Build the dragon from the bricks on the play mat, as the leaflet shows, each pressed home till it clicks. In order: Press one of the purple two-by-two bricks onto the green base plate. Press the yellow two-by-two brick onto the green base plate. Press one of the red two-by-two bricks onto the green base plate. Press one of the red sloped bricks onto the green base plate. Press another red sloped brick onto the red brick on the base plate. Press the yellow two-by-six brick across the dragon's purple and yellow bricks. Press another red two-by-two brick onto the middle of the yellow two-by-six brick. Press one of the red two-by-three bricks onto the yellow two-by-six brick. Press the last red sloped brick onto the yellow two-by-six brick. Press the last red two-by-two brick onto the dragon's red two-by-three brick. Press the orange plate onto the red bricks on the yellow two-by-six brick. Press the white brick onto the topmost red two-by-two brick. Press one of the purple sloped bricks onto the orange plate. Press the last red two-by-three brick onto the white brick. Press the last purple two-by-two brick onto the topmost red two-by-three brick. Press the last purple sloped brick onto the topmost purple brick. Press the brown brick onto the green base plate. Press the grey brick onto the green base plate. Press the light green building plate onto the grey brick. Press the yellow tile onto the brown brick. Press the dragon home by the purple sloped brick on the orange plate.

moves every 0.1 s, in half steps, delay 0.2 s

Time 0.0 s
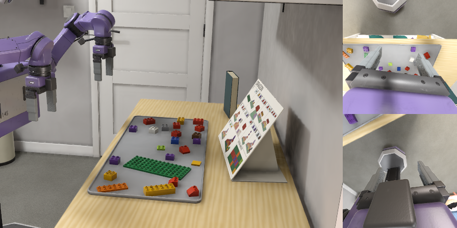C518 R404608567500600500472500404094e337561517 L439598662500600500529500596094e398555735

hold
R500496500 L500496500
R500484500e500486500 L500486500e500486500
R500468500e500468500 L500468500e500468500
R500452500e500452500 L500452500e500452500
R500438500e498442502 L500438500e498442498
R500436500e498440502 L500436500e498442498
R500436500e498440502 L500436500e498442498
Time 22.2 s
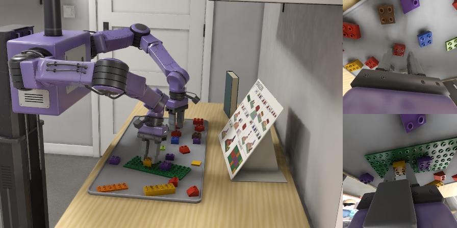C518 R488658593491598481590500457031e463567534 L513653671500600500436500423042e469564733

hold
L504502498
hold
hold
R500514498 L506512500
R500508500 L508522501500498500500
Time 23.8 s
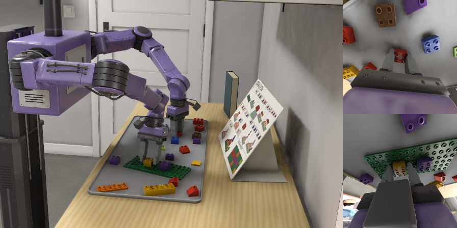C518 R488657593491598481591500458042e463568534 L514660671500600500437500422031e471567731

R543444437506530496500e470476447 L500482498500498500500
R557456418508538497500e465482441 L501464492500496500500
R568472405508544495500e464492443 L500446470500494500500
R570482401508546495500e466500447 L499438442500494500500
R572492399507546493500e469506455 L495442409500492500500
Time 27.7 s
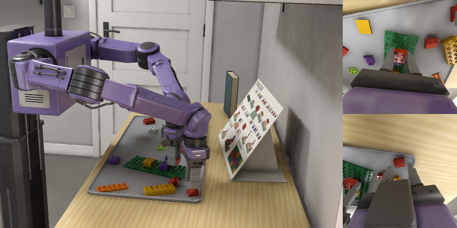C518 R524653544500600500520500402042e451568515 L511653583500600500458500409031e483574658

L498518500
L498510502
L500508504
L500510502
L500518500
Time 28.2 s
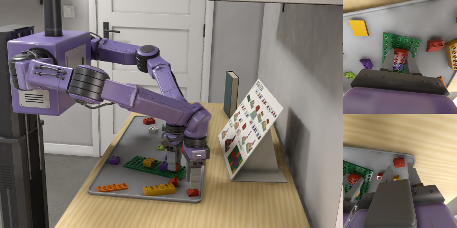C518 R524653544500600500520500402042e451568515 L511658583500600500458500409031e483577657

L500524500
L500528500
hold
L500524500
hold
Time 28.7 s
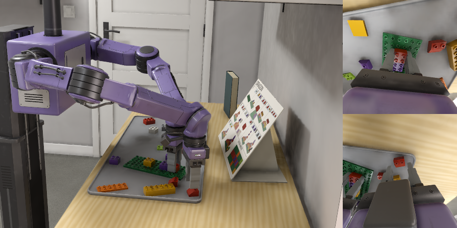C518 R524653544500600500520500402042e451568515 L511659583500600499458500409031e483577657

hold
R504512500e498514498 L500516500
R504522500502498500500e504514502 L500508500
R504532500e504522502 L500506500
R504534500 L500504500500500502511
R502528500
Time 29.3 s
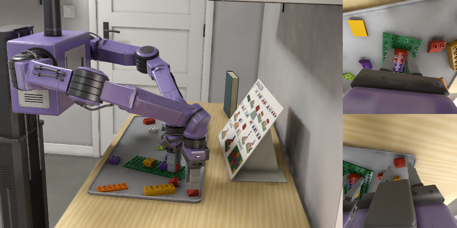C518 R524655544500600500521500402042e451570515 L511659583500600499458500409031e483577657

R502520500 L500502500
R502512500
R500506500500500500460 L500496500
R500502500500500500460 L500480500
R500498500500500500469 L502460504500502500500
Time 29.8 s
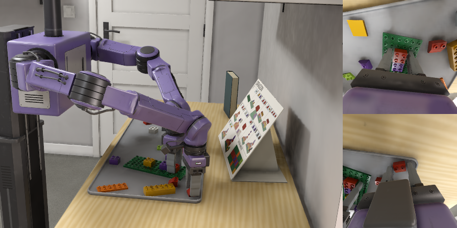C518 R524660544500600501521501402040e452572516 L511659583500600500458499409042e483577657

L506440527500508500500
L512430553500516500500
R500494502 L521438590500526500500
R500490502498498500500 L527454615500536500500
R500482502498490500500 L530476633502542500500
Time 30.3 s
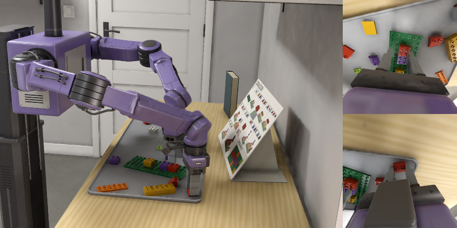C518 R524660544500600501521501402031e452572516 L512650587500600499453499412042e485572662

R500476502500482500500 L529492639502544502500
R500470502500468500500 L527508637502544502500
R498468504500460500500 L526518628500544502500
R497468508500452500500 L521530608500544500500
R497468512500450500500e494496494 L517536584500544500500
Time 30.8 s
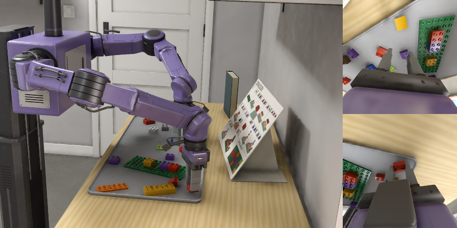C518 R524656545500600500532500405031e452570516 L518646614500600500430500429042e488565685

R497470516500448500500 L512536553502536500500
R497474518500448500500 L506532531502528500500
R496476524500448500500 L503522512
R496478526500448500500 L502512504500508500500
R496480530500450500500 L500504502
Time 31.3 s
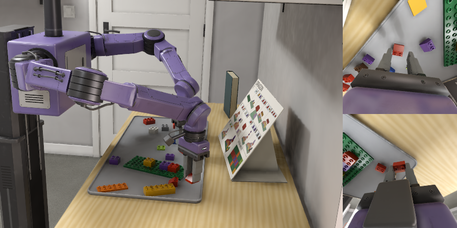C518 R524649547500600500564500423031e451569514 L521653627500600500414500450042e487566697

R493482532500450500500e506502504
R493486532500450500500e506508504
R493488532500448500500
R493490532500448500500
R493490534500448500500
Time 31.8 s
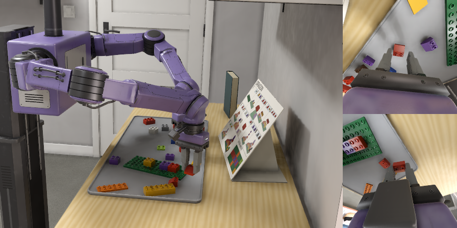C518 R523646553500600500587500450031e451568515 L521654628500600500413500451042e487566697

R495492534500450500500
R493494534500450500500
R493496534500448500500
R493498536500448500500e507508509
R495498536500448500500e509512511
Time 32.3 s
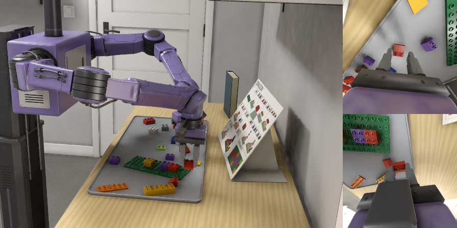C518 R522644560500600500599500485031e453569517 L521654628500600500413500451042e487567697

R495500536500450500500e509514511
R493502534500450500500e509514511
R493502534500450500500
R493502534500448500500
R493504534500448500500
